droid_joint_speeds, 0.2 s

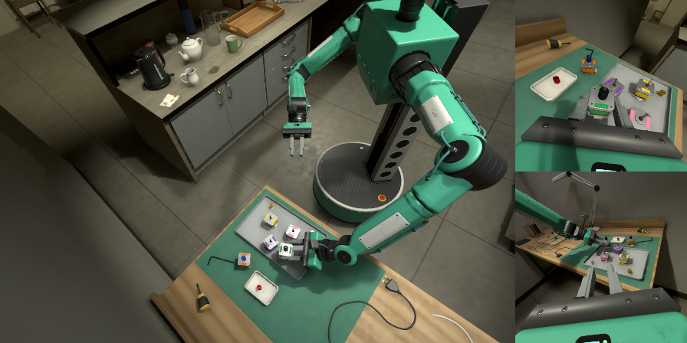R joints 54 -3 -71 92 -131 34 6, 494 339 985, 16 95 -27, 98 -17 -3, 23. L joints -39 109 -14 84 -122 -30 41, 575 670 870, 83 -23 -51, -27 -96 -1, 42. Torso joints 610. Camera 608 938 1735, 4 -58 -81, -99 6 -10

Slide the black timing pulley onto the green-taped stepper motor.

[0.00, 0.00, 0.00, 0.00, 0.00, 0.00, 0.00, 0.79, -0.51, -0.13, 0.46, -0.14, -0.01, -0.01, -0.10, 0.71, 0.000]
